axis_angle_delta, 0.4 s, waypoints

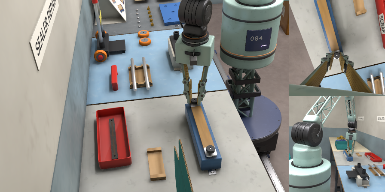R 611 -419 894, 0 0 -100, -40 -92 0, 25. Camera 1639 -638 1684, -80 3 -59, 9 99 -8

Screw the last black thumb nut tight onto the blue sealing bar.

position: 0.1 0.0 0.0; gripper: 3.6
